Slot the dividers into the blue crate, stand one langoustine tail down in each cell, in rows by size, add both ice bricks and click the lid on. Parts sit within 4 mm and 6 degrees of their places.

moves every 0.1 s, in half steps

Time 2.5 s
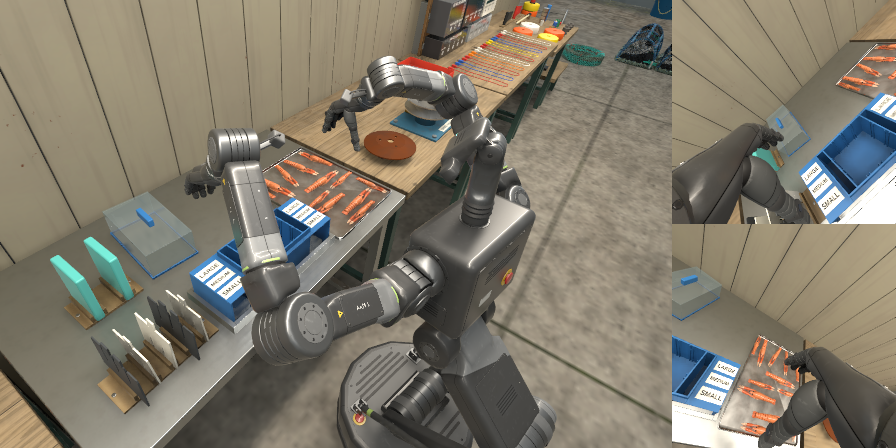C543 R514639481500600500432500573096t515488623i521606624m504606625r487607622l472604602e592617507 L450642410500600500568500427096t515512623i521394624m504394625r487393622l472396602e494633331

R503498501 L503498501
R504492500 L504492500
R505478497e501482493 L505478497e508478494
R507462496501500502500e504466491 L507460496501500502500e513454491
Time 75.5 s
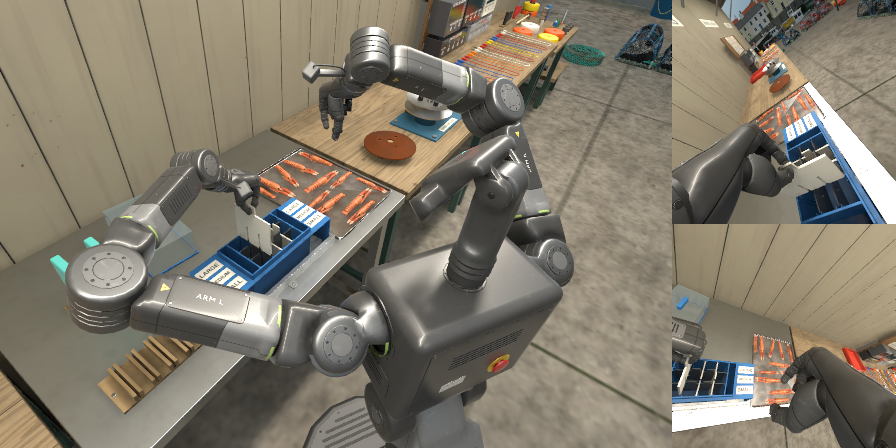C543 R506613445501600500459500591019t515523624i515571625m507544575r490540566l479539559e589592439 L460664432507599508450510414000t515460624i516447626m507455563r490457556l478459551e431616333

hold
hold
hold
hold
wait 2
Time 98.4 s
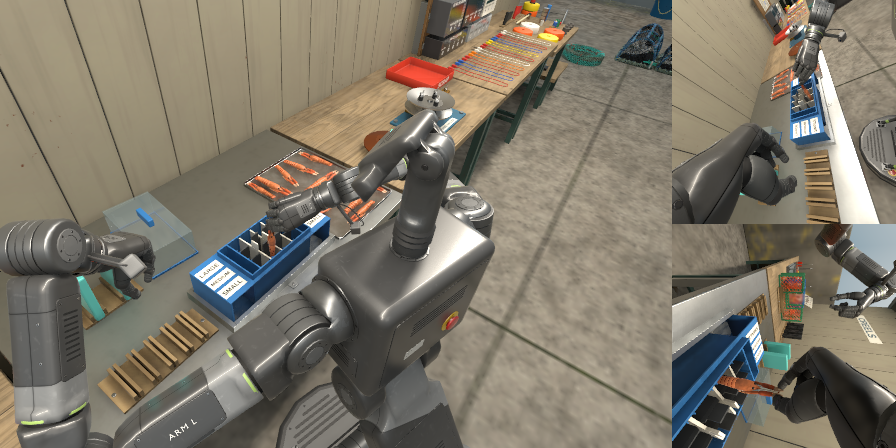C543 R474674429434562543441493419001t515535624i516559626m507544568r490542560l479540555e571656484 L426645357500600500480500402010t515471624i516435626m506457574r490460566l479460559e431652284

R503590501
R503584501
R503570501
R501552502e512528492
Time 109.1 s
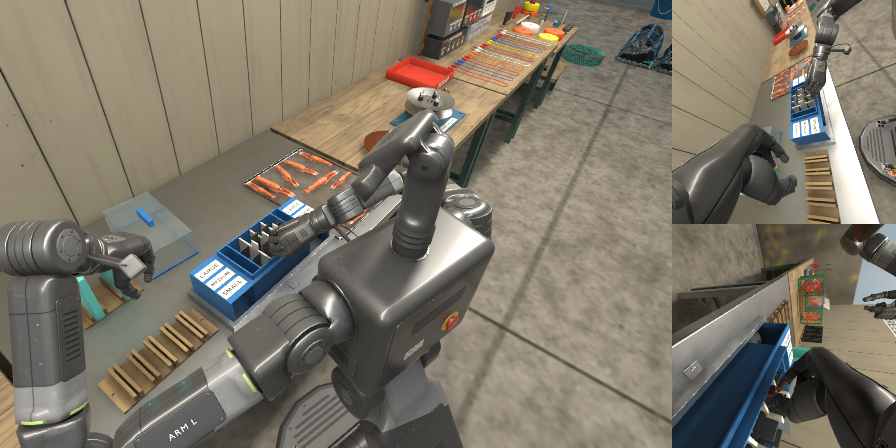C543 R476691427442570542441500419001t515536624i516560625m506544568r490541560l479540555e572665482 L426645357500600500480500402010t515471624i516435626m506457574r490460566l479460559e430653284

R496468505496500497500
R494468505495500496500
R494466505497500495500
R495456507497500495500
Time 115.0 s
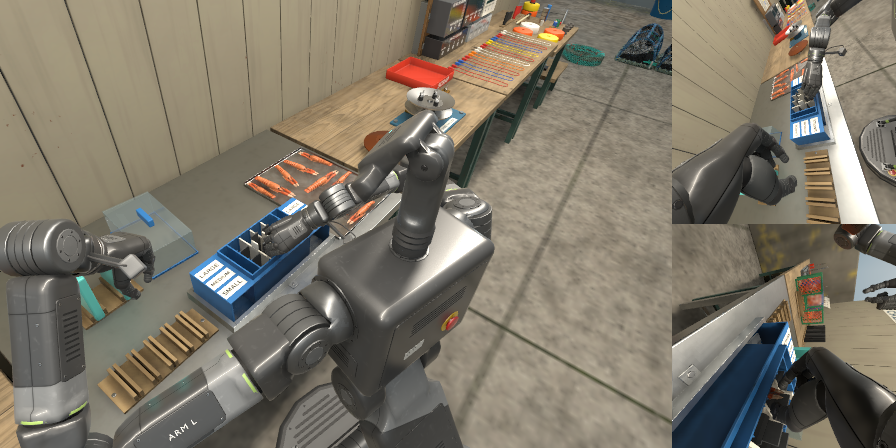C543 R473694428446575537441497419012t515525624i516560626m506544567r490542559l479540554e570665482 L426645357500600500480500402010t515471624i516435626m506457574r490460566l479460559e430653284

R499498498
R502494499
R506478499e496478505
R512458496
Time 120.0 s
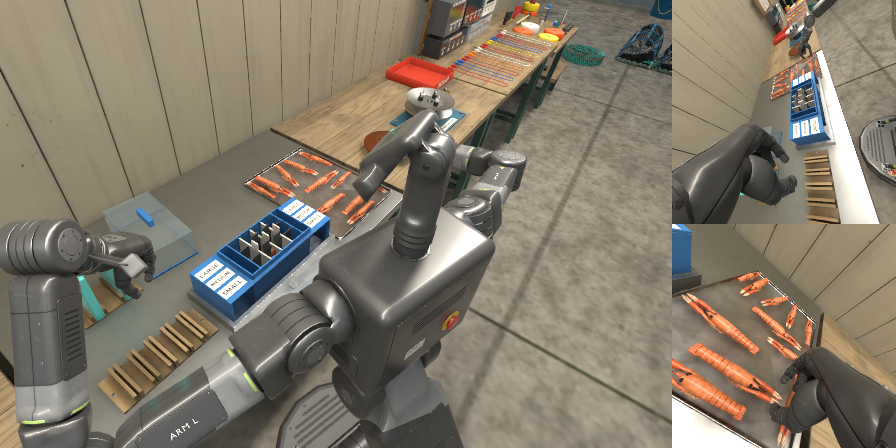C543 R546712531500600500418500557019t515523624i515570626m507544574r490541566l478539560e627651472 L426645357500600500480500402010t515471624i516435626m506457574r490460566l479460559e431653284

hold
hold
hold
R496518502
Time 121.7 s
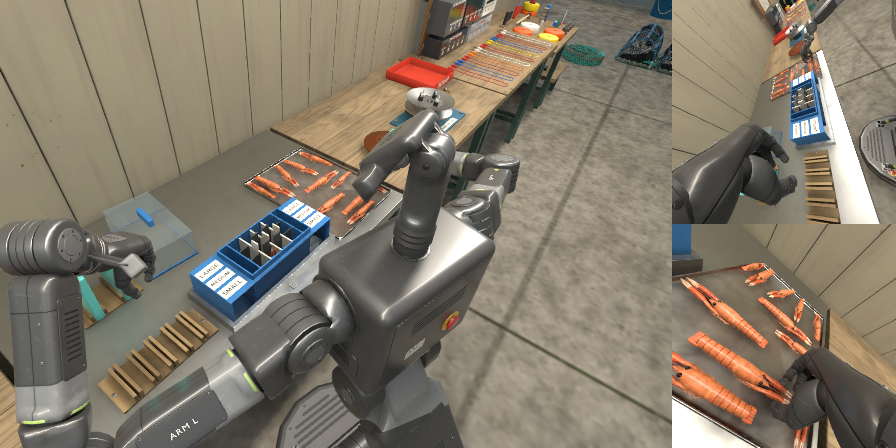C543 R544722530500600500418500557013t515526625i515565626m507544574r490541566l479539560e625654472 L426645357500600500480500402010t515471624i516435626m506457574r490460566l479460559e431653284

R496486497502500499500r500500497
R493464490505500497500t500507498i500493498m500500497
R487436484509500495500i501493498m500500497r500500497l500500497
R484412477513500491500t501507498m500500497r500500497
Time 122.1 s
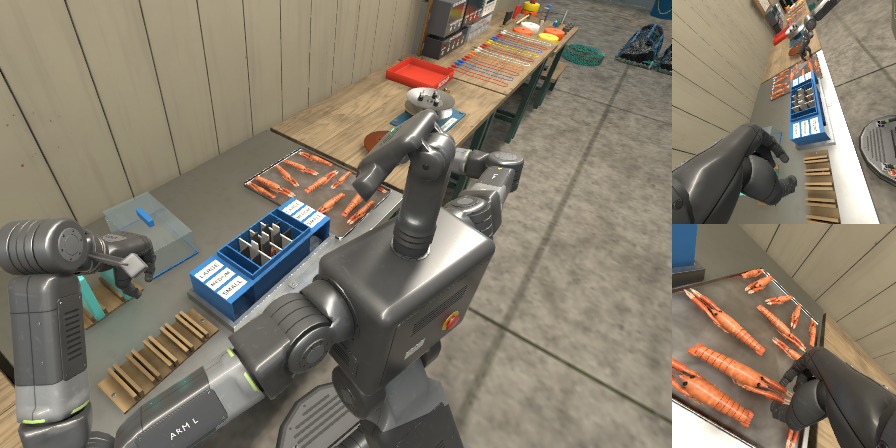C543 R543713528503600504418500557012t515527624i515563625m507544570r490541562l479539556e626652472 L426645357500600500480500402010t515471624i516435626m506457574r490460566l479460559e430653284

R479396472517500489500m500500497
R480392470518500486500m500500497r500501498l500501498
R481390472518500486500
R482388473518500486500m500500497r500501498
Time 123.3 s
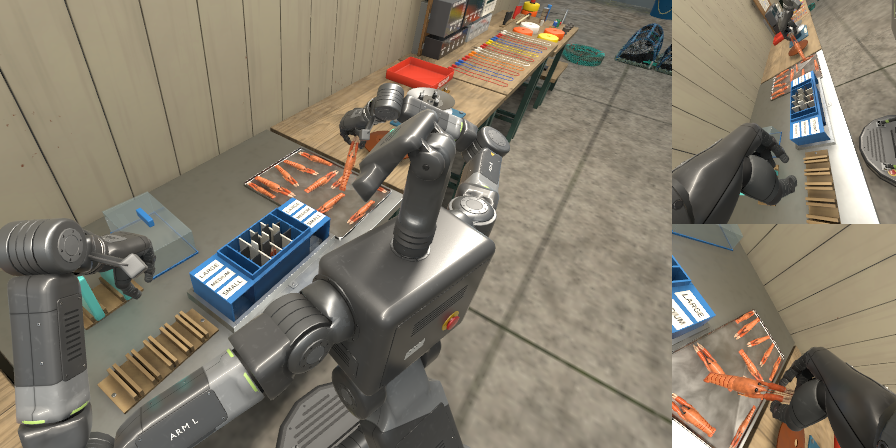C543 R524659507518592534412499548012t515527624i516564625m507544565r490542558l479540553e613641480 L426645357500600500480500402010t515471624i516435626m506457574r490460566l479460559e431653284

R418486418511486495500e421482527
R421488419511486495500e415480523
R422488418511486495500
R422486418511488495500
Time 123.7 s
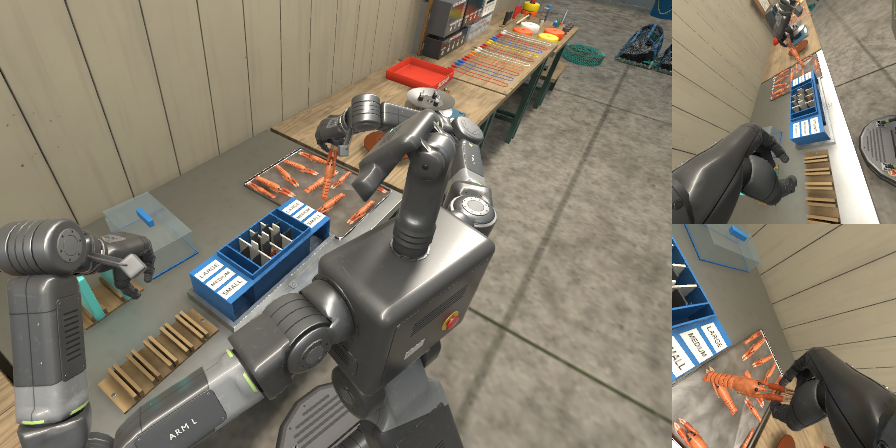C543 R508656490518589543408500539012t516527624i516564625m507544565r490542558l479540553e595637485 L426645357500600500480500402010t515471624i516435626m506457574r490460566l479460559e431653284

R421486419511488495500
R422486421512488496500
R421486419512486496500
R422488418512486496500e390468482
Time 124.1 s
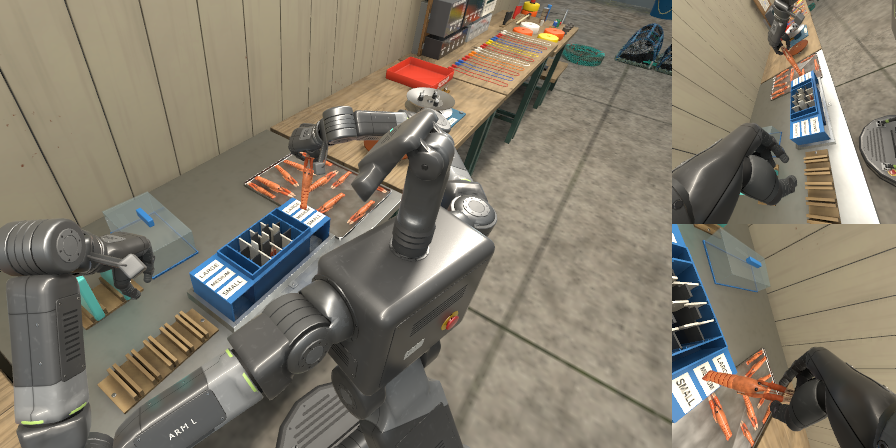C543 R491654474516584552405500531012t516527624i516564625m507544565r490542558l479540553e572633485 L426645357500600500480500402010t515471624i516435626m506457574r490460566l479460559e431653284

R423486420512486496500e394464473
R425486419513486498500e402444462
R425486419511488499500e406446456
R425486419511488499500e407456451
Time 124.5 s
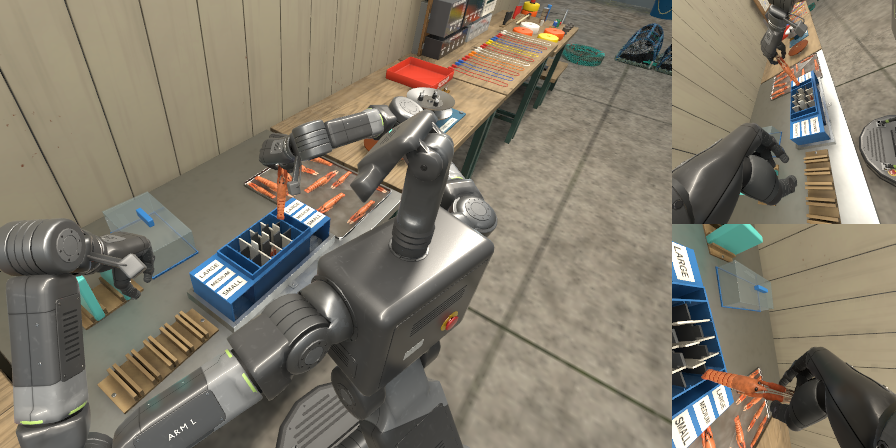C543 R475651457513579560402500522012t516527624i516564625m507544565r490542558l479540553e552623478 L426645357500600500480500402010t515471624i516435626m506457574r490460566l479460559e430652284

R425486419513486498500e411450440
R423488420513486498500e417452434
R424486422513488498500e417466430
R427490423511490499500e422474425
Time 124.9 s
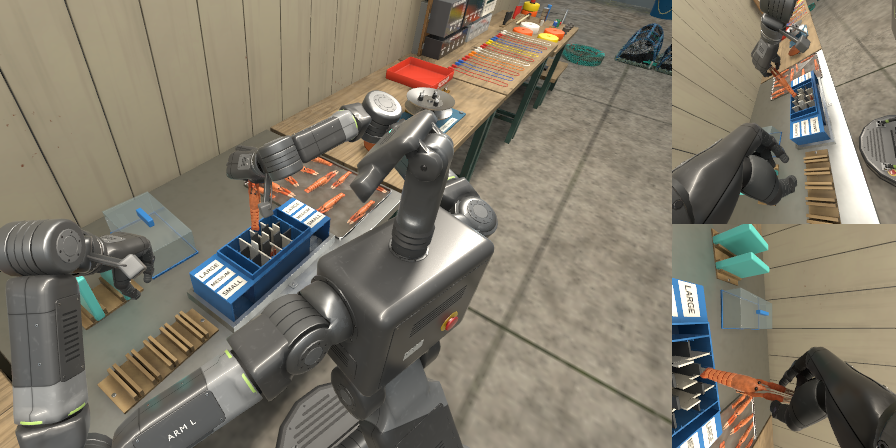C543 R459648441509573568401500514012t516527624i516564625m507544565r490542558l479540553e534615465 L426645357500600500480500402010t515471624i516435626m506457574r490460566l479460559e430652284

R436496432511492499500e436470427
R455510451507494501500e455478442
R474514471505498502500e473490464
hold
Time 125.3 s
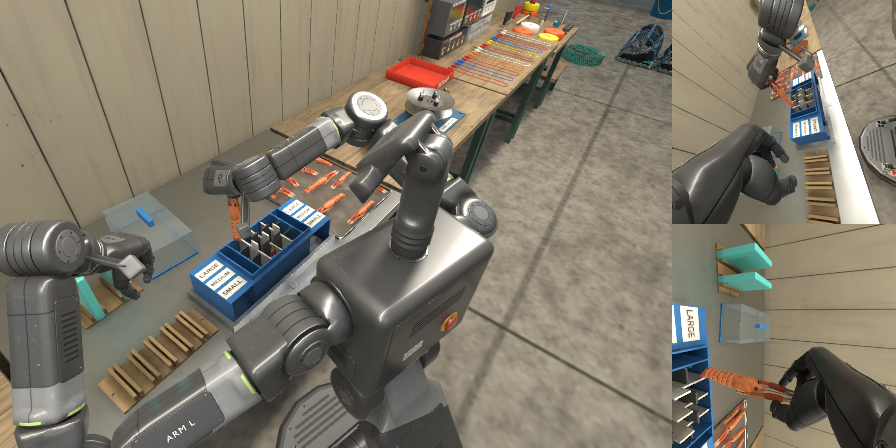C543 R450650432508569572401500511012t516527624i516564625m507544565r490542558l479540553e524610454 L426645357500600500480500402010t515471624i516435626m506457574r490460566l479460559e430652284

R500500500
hold
hold
hold
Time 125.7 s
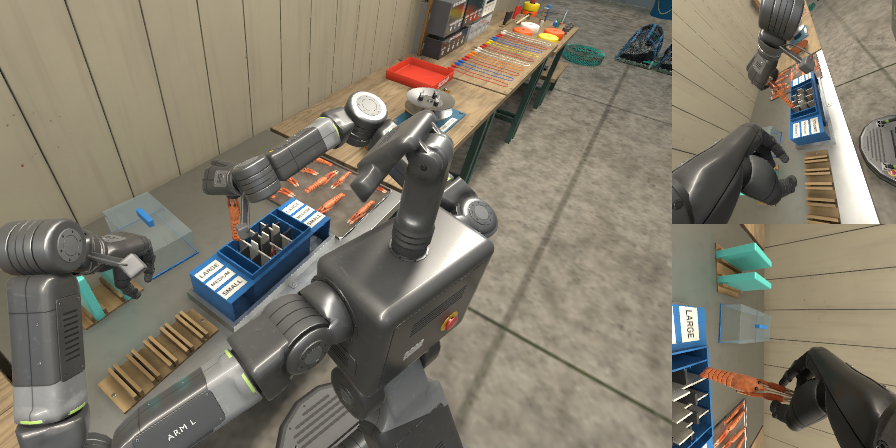C543 R450650432507569572401499511012t516527624i516564625m507544565r490542558l479540553e524610453 L426645357500600500480500402010t515471624i516435626m506457574r490460566l479460559e430652284

hold
hold
R505498502
hold
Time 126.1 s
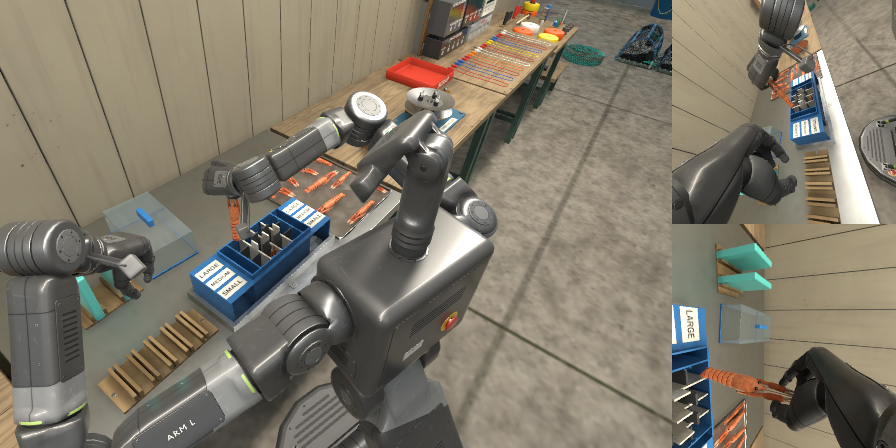C543 R450650432507569572401499511012t516527624i516564625m507544565r490542558l479540553e524610453 L426645357500600500480500402010t515471624i516435626m506457574r490460566l479460559e430652284

hold
hold
R500500500504500500500
R500502500512500501500
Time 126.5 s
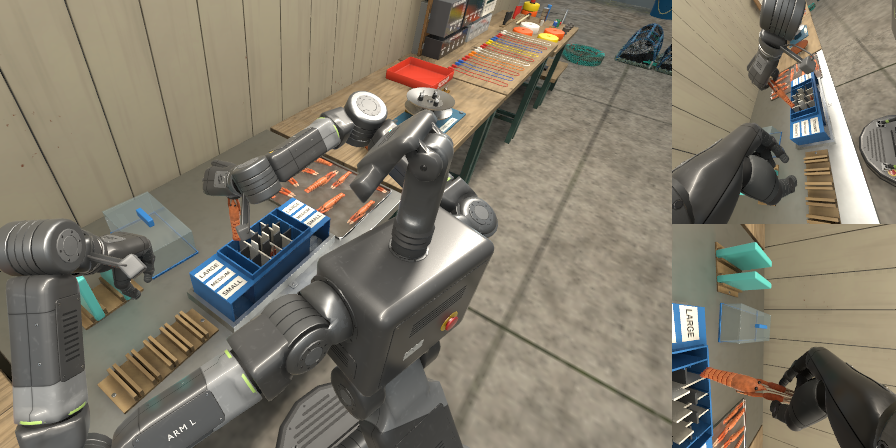C543 R450650432507568573401499511012t516527624i516564625m507544565r490542558l479540553e524610453 L426645357500600500480500402010t515471624i516435626m506457574r490460566l479460559e430652284

R498504501516500501500
R498504501519500502500
R500504500517500503500
R500504500514500502500
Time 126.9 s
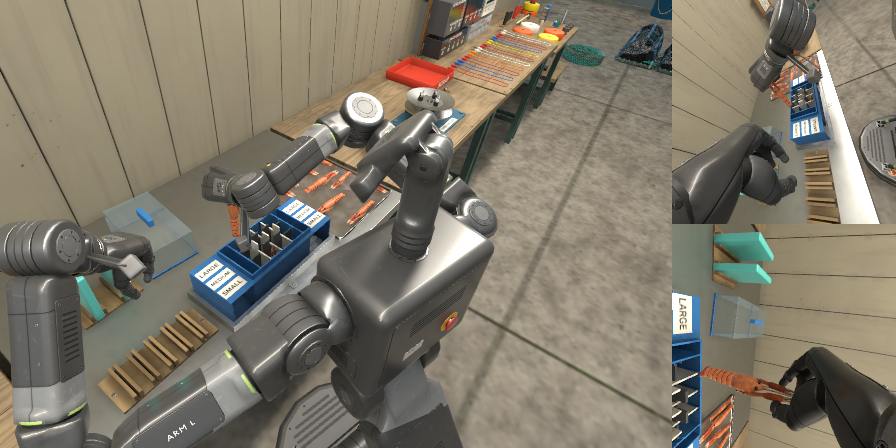C543 R449651432507558581401497511012t516527624i516564625m507544565r490542558l479540553e522609450 L426645357500600500480500402010t515471624i516435626m506457574r490460566l479460559e430652284

hold
hold
R504498503
hold
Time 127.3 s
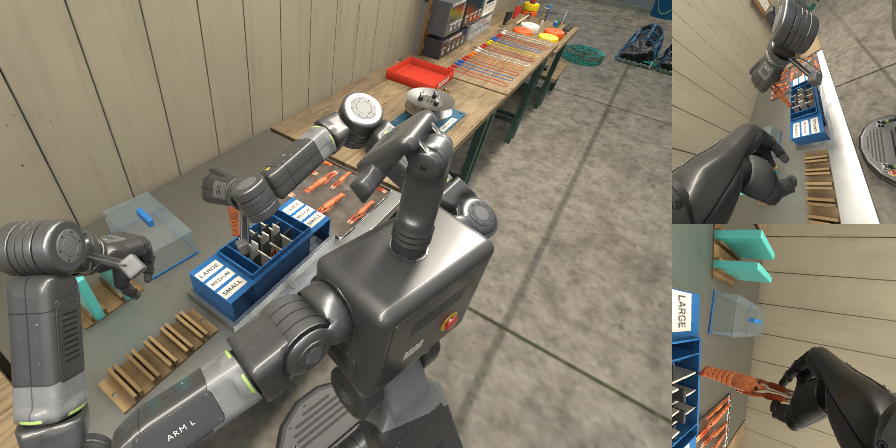C543 R449651432507557582401497511012t516527624i516564625m507544565r490542558l479540553e521609449 L426645357500600500480500402010t515471624i516435626m506457574r490460566l479460559e430652284

hold
hold
R501520502
R501546502502500499500e483538502
R503568501e478566509
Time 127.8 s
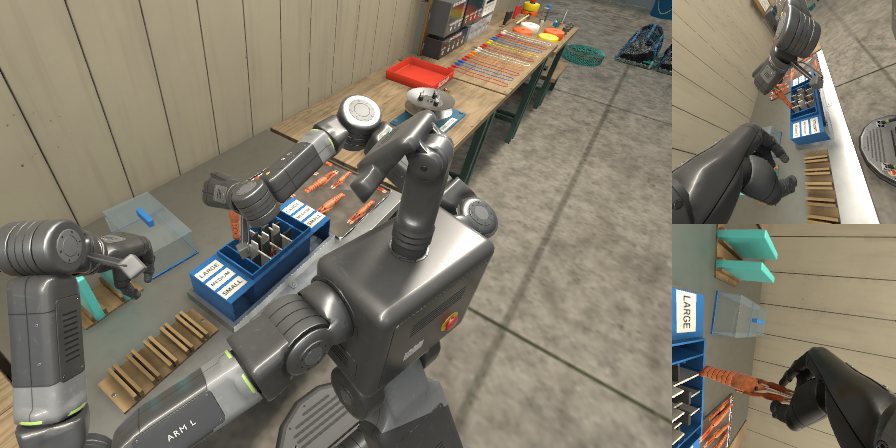C543 R449656432507556582401497511012t516527624i516564625m507544565r490542558l479540553e520612450 L426645357500600500480500402010t515471624i516435626m506457574r490460566l479460559e430652284

R503578501e478586514
R503584501e480598513 Le500506500
R503584501e485604510
R503580501e488604504
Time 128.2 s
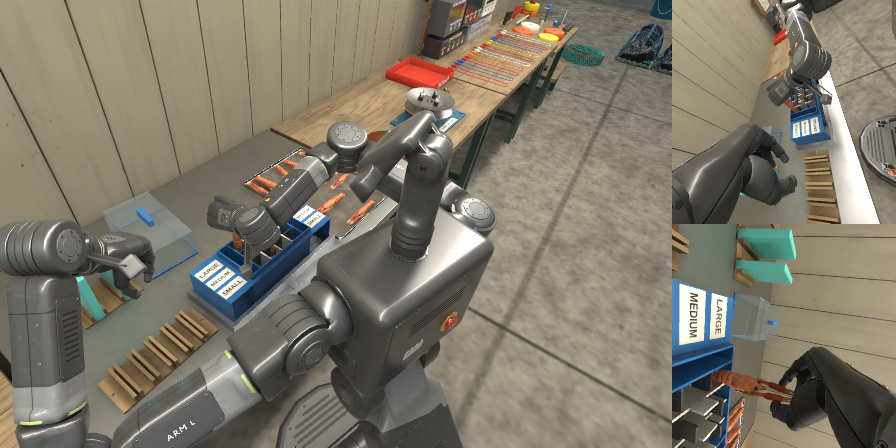C543 R449672432507556582401497511012t516527624i516564625m507544565r490542558l479540553e516631453 L426645357500600500480500402010t515471624i516435626m506457574r490460566l479460559e430652284

R503574501e497594504
R503562501e499580498
R501546502e504564498
R501526502
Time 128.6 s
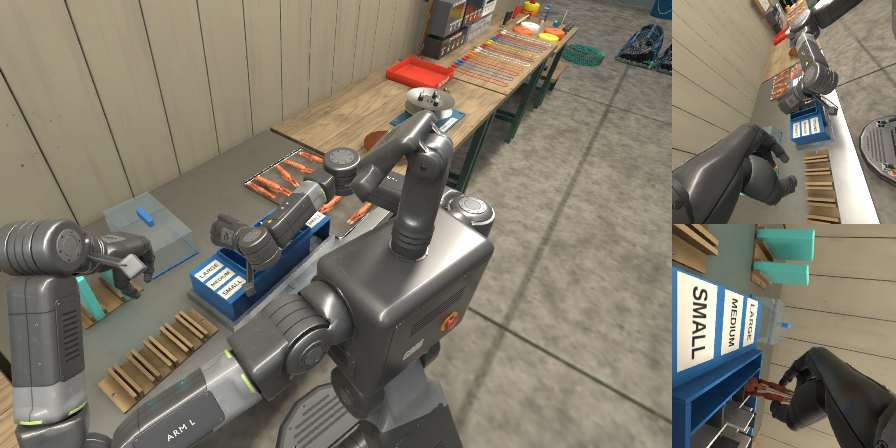C543 R449686432507556582401497510012t516527624i516564625m507544565r490542558l479540553e516648453 L426645357500600500480500402010t515471624i516435626m506457574r490460566l479460559e430652284

hold
hold
hold
R502500499499500503500e499508498
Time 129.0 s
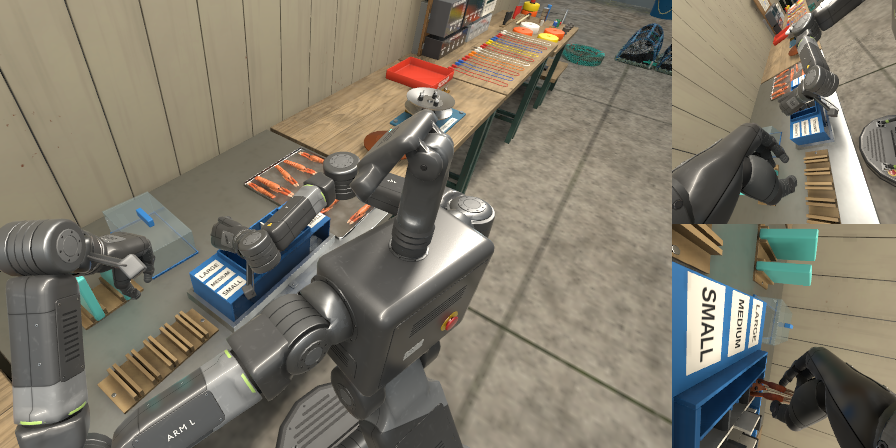C543 R449687432507556583401497511012t516527624i516564625m507544565r490542558l479540553e516650453 L426645357500600500480500402010t515471624i516435626m506457574r490460566l479460559e430652284

Re502518499
R503502501
R503502501e501520497
hold
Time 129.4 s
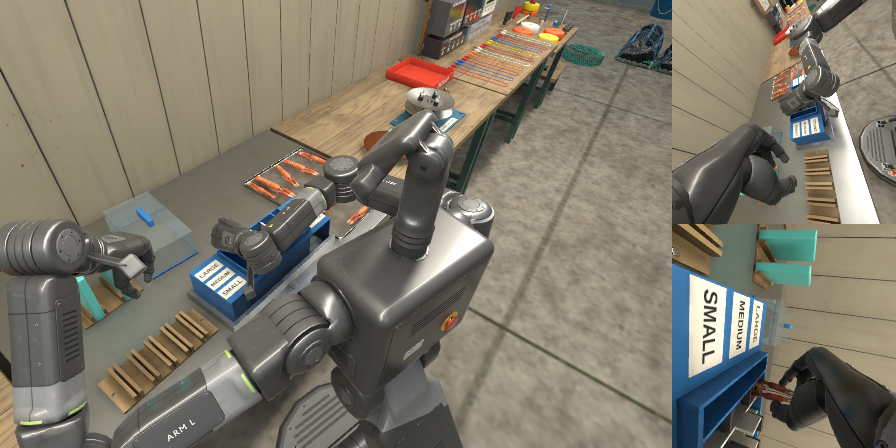C543 R449687432506556582401496511012t516527624i516564625m507544565r490542558l479540553e517653453 L426645357500600500480500402010t515471624i516435626m506457574r490460566l479460559e430652284

hold
hold
hold
R501500502
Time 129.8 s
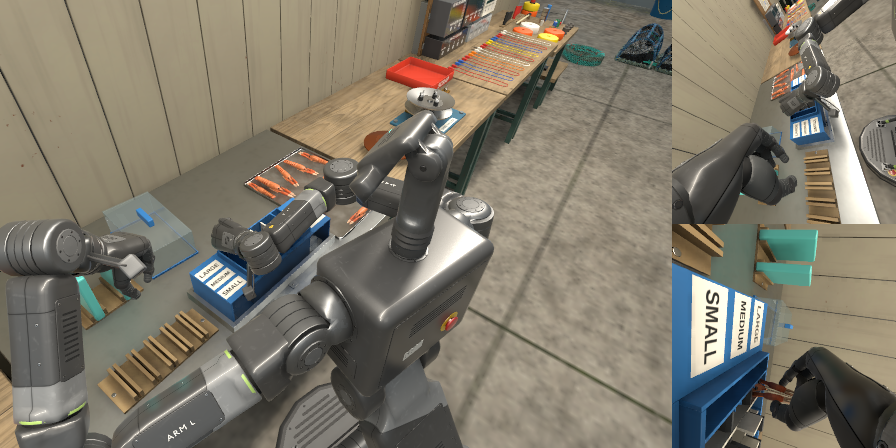C543 R449688432506556582401496511012t516527624i516564625m507544565r490542558l479540553e517654453 L426645357500600500480500402010t515471624i516435626m506457574r490460566l479460559e430652284

hold
R503500501
R503500501
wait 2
Rt499494500i500499500l501500500
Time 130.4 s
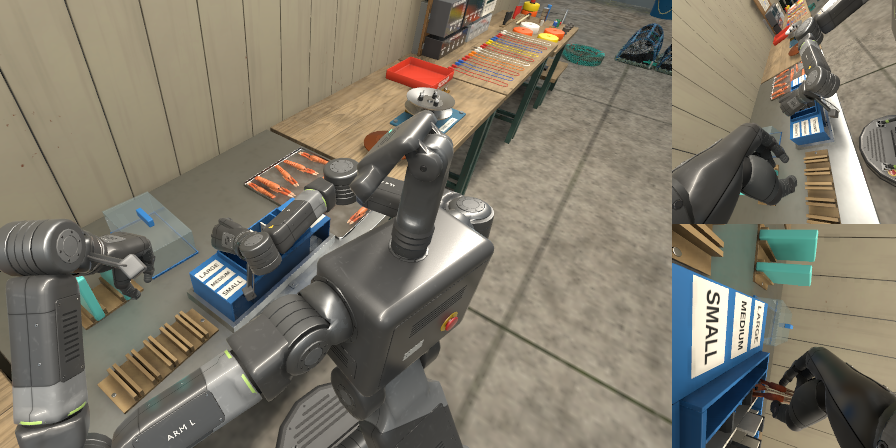C543 R449688432506556582401496511012t515527624i516564625m507544565r490542558l479540553e517654453 L426645357500600500480500402010t515471624i516435626m506457574r490460566l479460559e430652284

Ri500499500
Rt500494500i501500500
Rt500494500i500501500
Rt500494500
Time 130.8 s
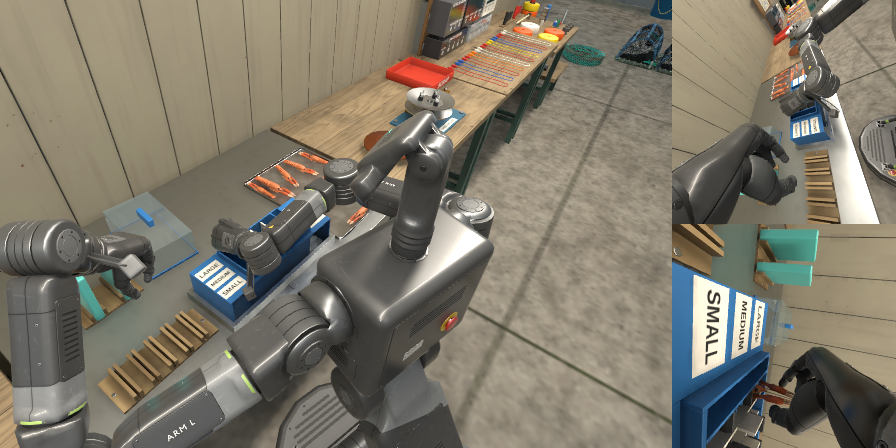C543 R449688432506556582401496511019t515520624i516564625m507544565r490542558l479540553e517654453 L426645357500600500480500402010t515471624i516435626m506457574r490460566l479460559e430652284

Rt499495500i499500500
hold
hold
hold
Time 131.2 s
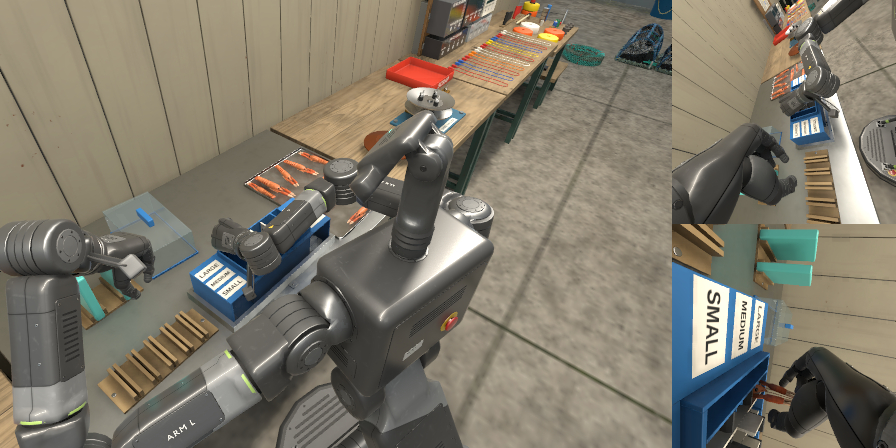C543 R449688432506556582401496511023t514515624i515564626m507544565r490542558l479540553e517654453 L426645357500600500480500402010t515471624i516435626m506457574r490460566l479460559e430652284

R501498502
R498498501
R498498501500498500500
R498498501
R498498501
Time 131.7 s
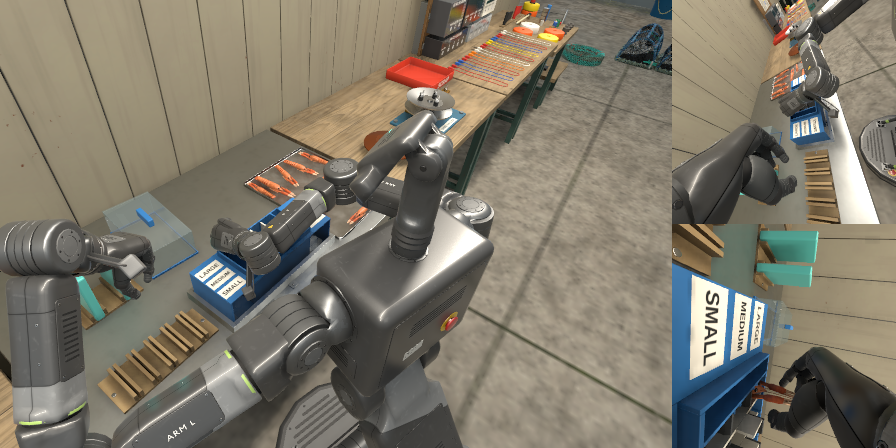C543 R448688432506556582401496510024t514515624i515564626m507544565r490542558l479540553e517654453 L426645357500600500480500402010t515471624i516435626m506457574r490460566l479460559e430652284

R496498502
R496498502
R496498502
R498496501
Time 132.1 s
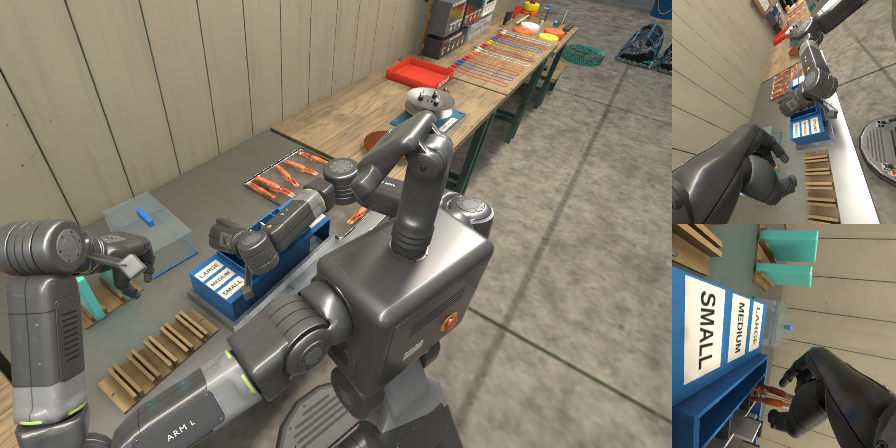C543 R447688432506556582401496510024t514515624i515564626m507544565r490542558l479540553e517654453 L426645357500600500480500402010t515471624i516435626m506457574r490460566l479460559e430652284

R500492500
R503474501
R502454499499500498500
R503438492492500497500
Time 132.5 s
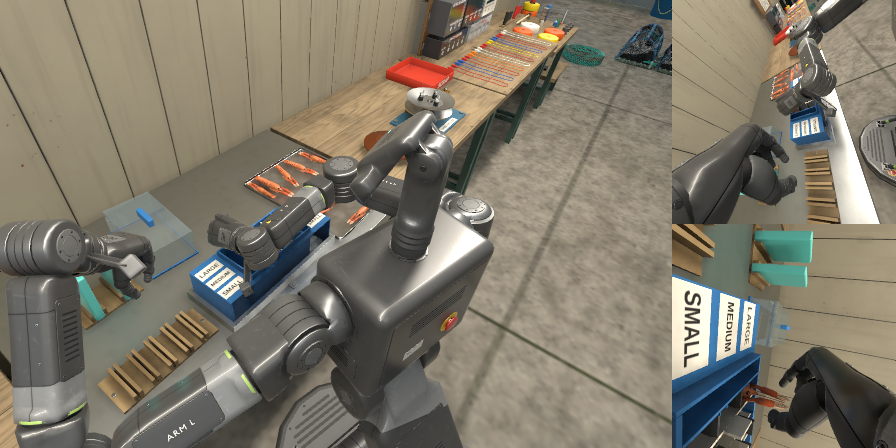C543 R447683432506556582401496510024t514515624i515564626m507544565r490542558l479540553e516652453 L426645357500600500480500402010t515471624i516435626m506457574r490460566l479460559e430652284

R504432482485500497500e495458498
R507434474475500499500e495440498
R505440470471500501500e498434501
R505454475473500500500e501444502
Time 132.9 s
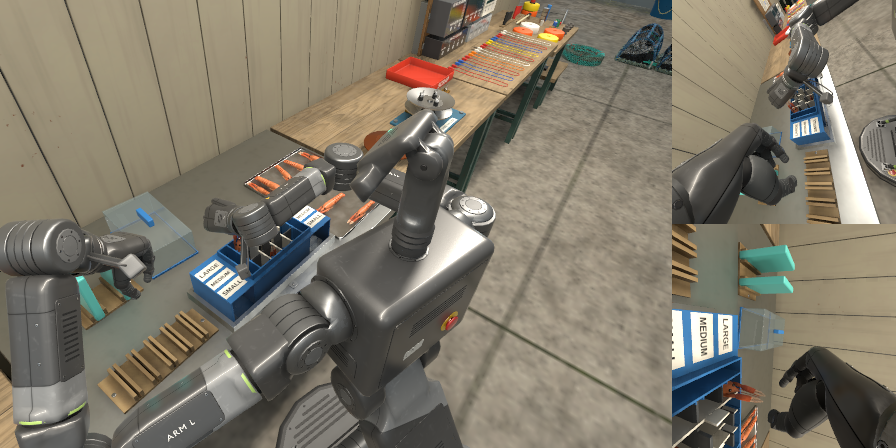C543 R448671427506568573400499510024t514515624i515564626m507544565r490542558l479540553e516641453 L426645357500600500480500402010t515471624i516435626m506457574r490460566l479460559e430652284

R506466481482500500500e498456496
R503482489491500500500e497476495
Re497488495
hold
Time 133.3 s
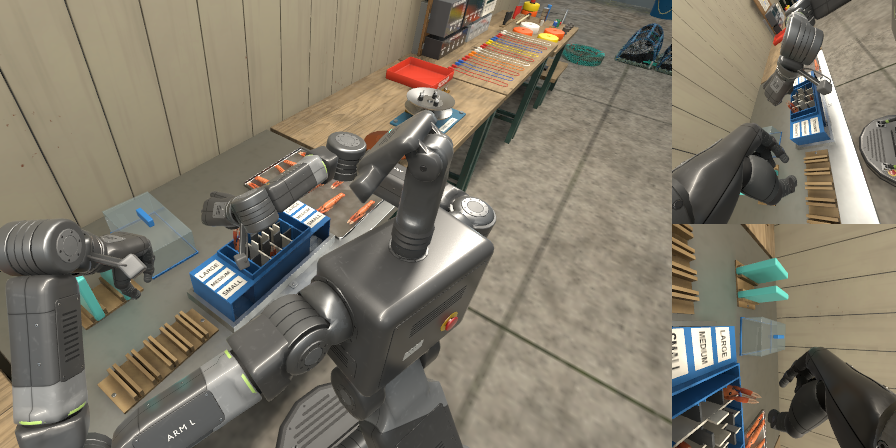C543 R448667423506574567400500510024t514515624i515564626m507544565r490542558l479540553e516635453 L426645357500600500480500402010t515471624i516435626m506457574r490460566l479460559e430652284

hold
hold
hold
R504514512497500499500t501508500i500507500m499500509r500499508l500499506e506496508
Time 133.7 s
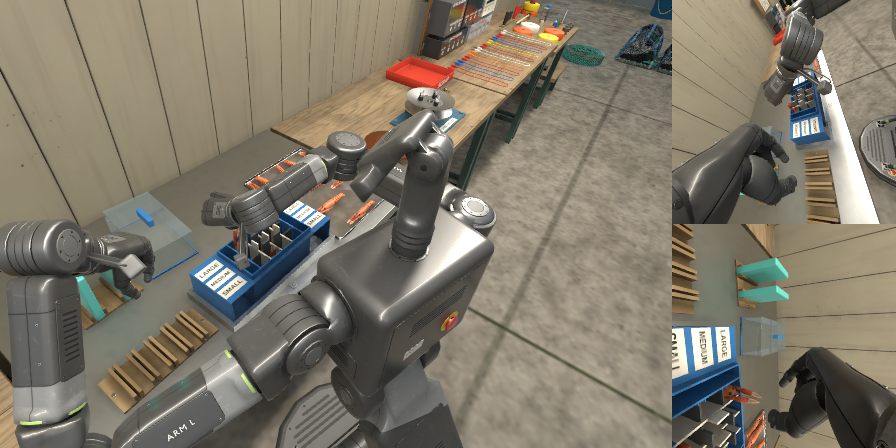C543 R448667424506574567400500510023t514515624i515564626m507544565r491542559l479540553e516635453 L426645357500600500480500402010t515471624i516435626m506457574r490460566l479460559e430652284

R505532522496502500500e509508513
R507548530494502501500e515522521
R507554530492502502500
R506550529m500500501l500500501
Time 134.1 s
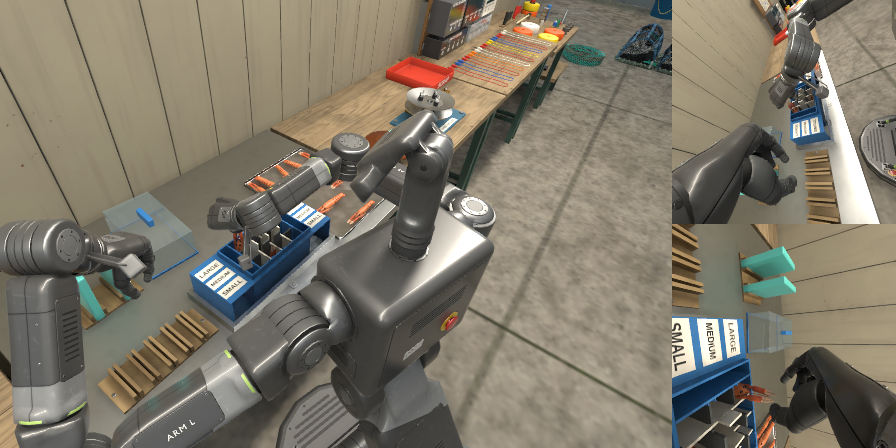C543 R449677429507577563401500511019t515523624i515571626m506544574r491541566l479539559e519638457 L426645357500600500480500402010t515471624i516435626m506457574r490460566l479460559e430652284

R506542524496500500500
R505534522
R505528518
R504526516
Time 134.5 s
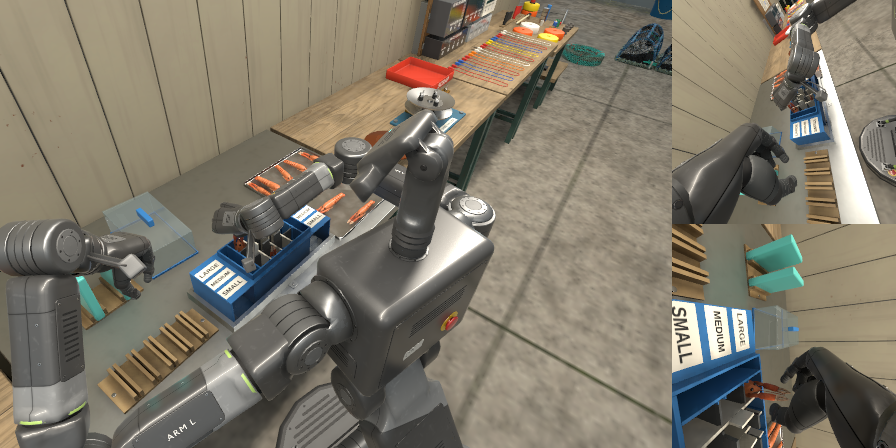C543 R450684433507578562401500511019t515523624i515571626m506543574r491541566l479539560e522643461 L426645357500600500480500402010t515471624i516435626m506457574r490460566l479460559e430652284

R503522514
R503514510
hold
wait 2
Rt500504500i500494500
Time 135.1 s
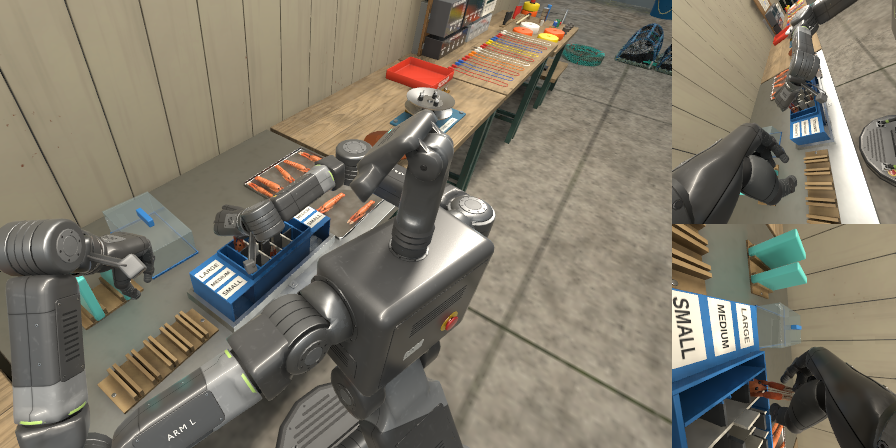C543 R450687435507578562401500511019t515523624i515571626m506543574r491541566l479539560e523645462 L426645357500600500480500402010t515471624i516435626m506457574r490460566l479460559e430652284

hold
Ri500494500
Rt500503501i500494500
Rt500503500i500496499
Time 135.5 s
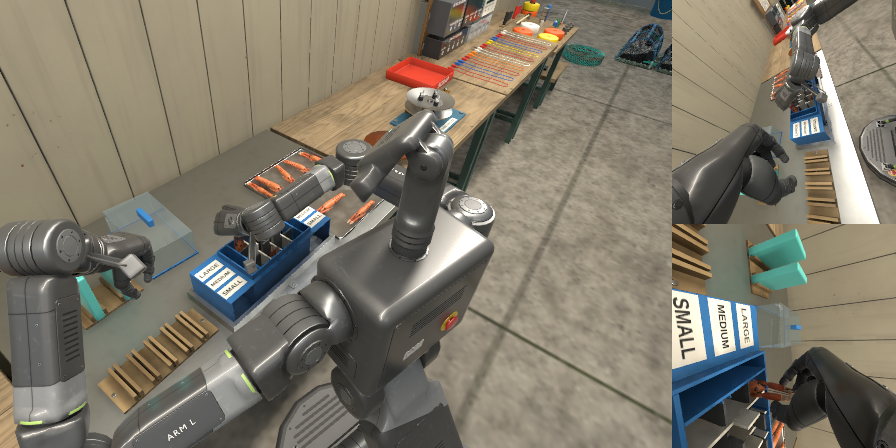C543 R450687434507578562401500511013t515526624i515565626m506543574r491541566l479539560e523645462 L426645357500600500480500402010t515471624i516435626m506457574r490460566l479460559e430652284

Rt500501500r500500499
Rt500502499i500497499m500500498r500500498l500500498
Rr500500497
Rt500504499i500497499m500500497l500500498
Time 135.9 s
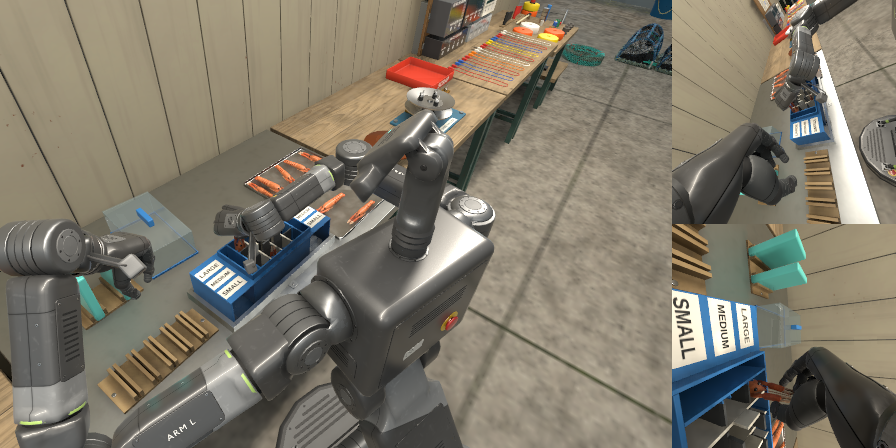C543 R450687434507578562401500511013t515526624i515564626m506544573r491541565l479539558e523645462 L426645357500600500480500402010t515471624i516435626m506457574r490460566l479460559e430652284

Rl500500498
hold
Rt501506499i501495499m500500499r499500499
Rt501508499i501493499m500500497r499500498l500501498
